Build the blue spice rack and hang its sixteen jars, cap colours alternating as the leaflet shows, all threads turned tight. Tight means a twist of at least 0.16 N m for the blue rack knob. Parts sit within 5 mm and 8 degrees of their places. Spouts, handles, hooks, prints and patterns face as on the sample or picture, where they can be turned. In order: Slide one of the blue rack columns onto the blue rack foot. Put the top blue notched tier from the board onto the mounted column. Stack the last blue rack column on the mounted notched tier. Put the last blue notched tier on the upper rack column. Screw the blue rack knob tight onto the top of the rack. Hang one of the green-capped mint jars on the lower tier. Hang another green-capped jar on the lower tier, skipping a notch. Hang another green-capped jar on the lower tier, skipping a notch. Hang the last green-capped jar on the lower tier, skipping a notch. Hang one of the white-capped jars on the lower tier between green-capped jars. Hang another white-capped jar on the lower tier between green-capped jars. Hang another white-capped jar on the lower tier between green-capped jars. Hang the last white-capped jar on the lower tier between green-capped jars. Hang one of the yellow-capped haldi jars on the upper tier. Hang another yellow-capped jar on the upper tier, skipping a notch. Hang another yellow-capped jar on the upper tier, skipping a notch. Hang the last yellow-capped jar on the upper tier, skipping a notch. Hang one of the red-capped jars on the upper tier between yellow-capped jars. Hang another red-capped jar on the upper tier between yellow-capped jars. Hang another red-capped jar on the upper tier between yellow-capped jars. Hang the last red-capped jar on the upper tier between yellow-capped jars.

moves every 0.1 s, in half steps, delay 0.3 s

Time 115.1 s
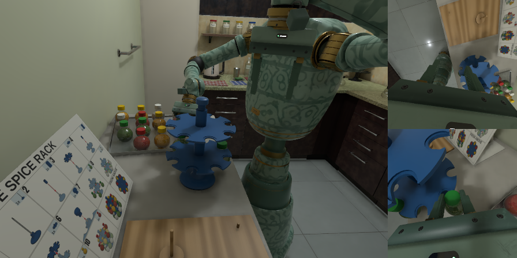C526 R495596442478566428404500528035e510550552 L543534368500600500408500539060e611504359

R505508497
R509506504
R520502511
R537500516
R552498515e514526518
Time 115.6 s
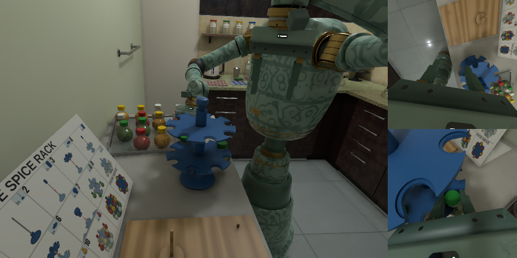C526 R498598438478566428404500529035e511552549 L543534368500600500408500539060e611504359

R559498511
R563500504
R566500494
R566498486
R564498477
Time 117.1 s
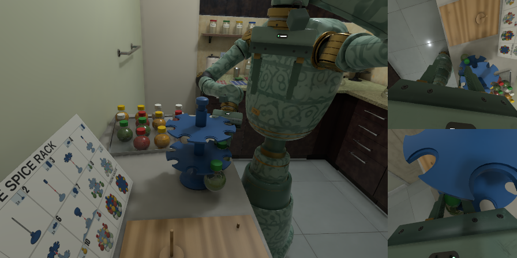C526 R532598429478565428404500529035e521565537 L543534368500600500408500539060e611504359

R500500502500500500521
hold
hold
hold
R501494504
R505484514
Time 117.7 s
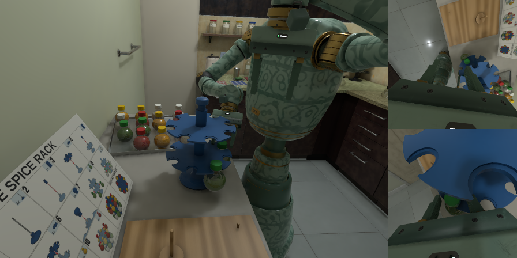C526 R532598429478565428404500529056e521565537 L544534368500600500408500539060e611504359

R504472526
R500462541500502500500
R481468551500506500500e489494543
R453482554500512500500
R430496557500516500500
R415502559500518500500
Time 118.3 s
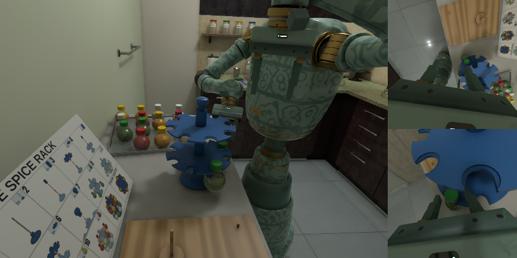C526 R532592436478565428405500530056e519564544 L544534368500600500408500539060e611504359

R411504560500520500500
R411506560500520500500
R411506560500520500500
R410506562502520500500
R410506562502520500500
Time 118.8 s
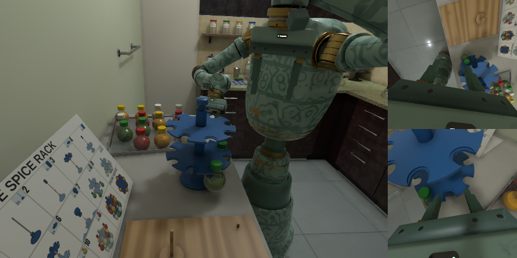C526 R512591451467565432410500544056e516559561 L543534368500600500408500539060e611504359

R412504560500520500500
R412504560500520500500
R412504562500520500500
R410506562500520500500
R412506560500520500500
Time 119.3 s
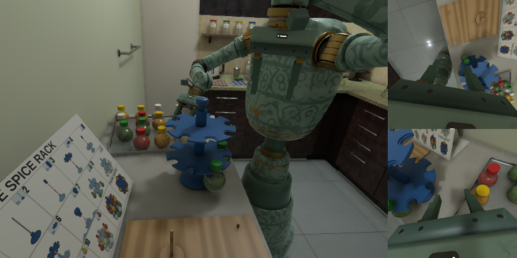C526 R488593467455566440420500560056e516553573 L543534368500600500408500539060e611504359

R412504560500520502500
R412504562500520502500
R415504559500520500500e501494511
R420504556502518500500
R437504544502514500500
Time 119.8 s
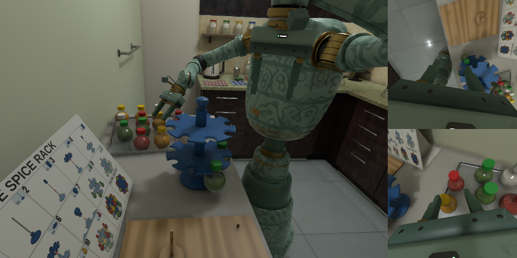C526 R464594483445565449432500573056e516549580 L543534368500600500408500539060e611504359

R457500530500510500500
R477500517500506500500
hold
hold
hold
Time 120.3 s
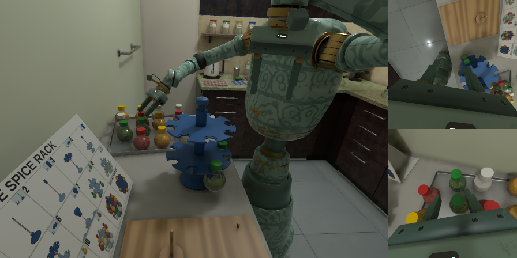C526 R448595495439566456442500581056e516548581 L543534368500600500408500539060e611504359

R500500500
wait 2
R502498500
hold
R502508500
R502524500
R502536500
R502540500
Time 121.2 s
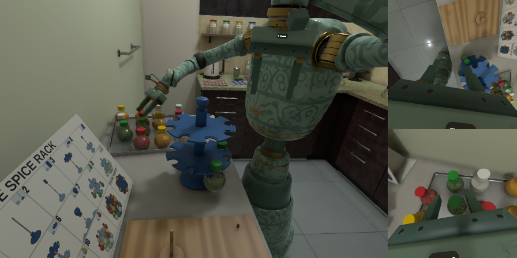C526 R446596495438566457443500582056e516548581 L543534368500600500408500539060e611504359

R502530500
R501516502
R502506500
hold
hold
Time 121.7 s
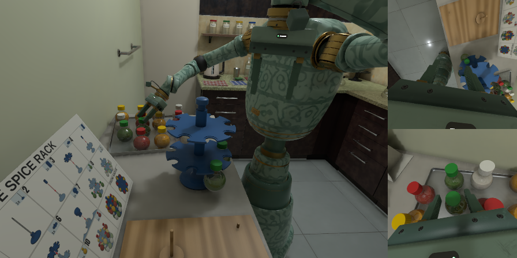C526 R446604495438566457443500582056e517551579 L543534368500600500408500539060e611504359

R500498502500500500460
R500498502500500500460
R500500500500500500462
hold
hold
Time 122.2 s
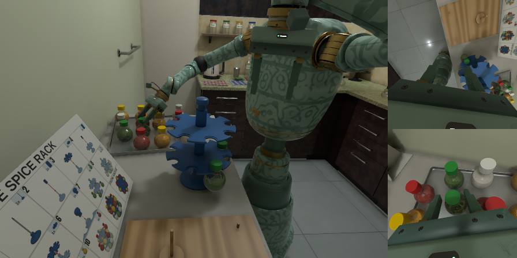C526 R447605496438566457443500582038e517551579 L543534368500600500408500539060e611504359

hold
R500486500
R500468500
R500440500500498502500
R505420497500494502500
R511406490500492500500
R522404479500488500500
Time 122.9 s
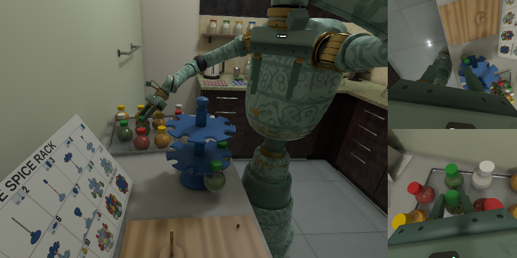C526 R446602495439566457443500582035e516550580 L543534368500600500408500539060e611504359

R538412462500482500500
R554428450500478500500
R566450436500476500500
R574470428500474500500
R579486423498472500500
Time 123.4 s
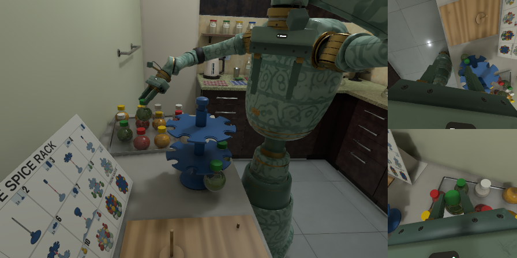C526 R451579491442566451435500576035e513539583 L543534368500600500408500539060e611504359

R581498426498472500500
R581510426500472500500
R576524428500472500500
R565548438500476500500
R554570450500480498500
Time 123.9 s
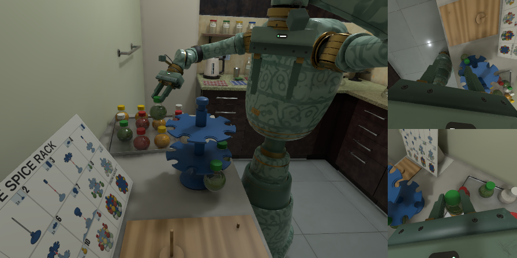C526 R473572470457565438417500556035e509539574 L543534368500600500408500539060e611504359

R540582465498484500500
R530584472500486500500
R529566468500486500500
R532540456500484500500e507526465
R527516459500486500500e503514466
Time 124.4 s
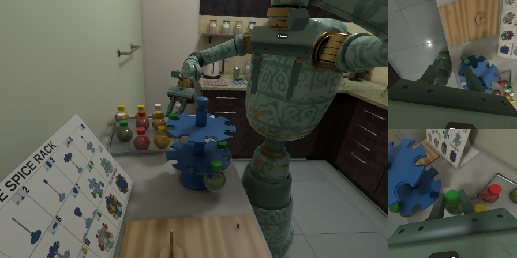C526 R487589456470566431408500540035e511549565 L543534368500600500408500539060e611504359

R520504470500492500500e499504473
R510498484500496500500
hold
hold
hold
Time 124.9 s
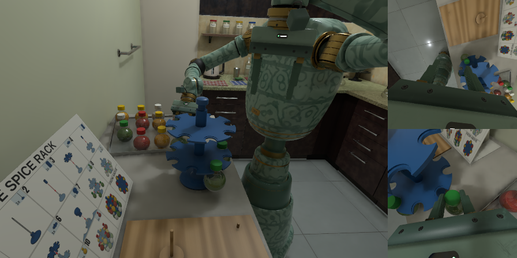C526 R494596447478566428404500529035e511552558 L543534368500600500408500539060e611504359

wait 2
R506498491
R511500482
R517500473
R518498470
R518498471
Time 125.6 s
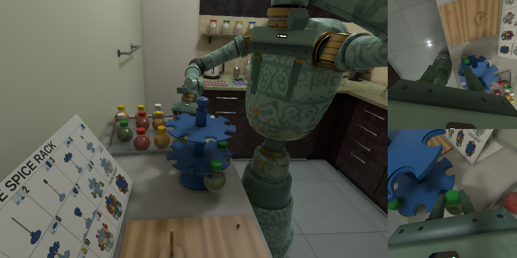C526 R495596445478566428404500529035e511553556 L543534368500600500408500539060e611504359

R514500477
R509506488
R505508497
R509506504
R520502509
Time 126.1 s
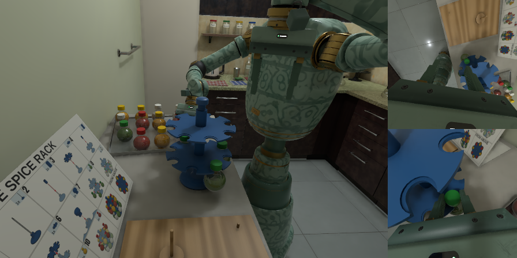C526 R498597438478566428404500529035e512555550 L543534368500600500408500539060e611504359

R538500514
R552498515
R561498511
R563500504e520530501
R564500493
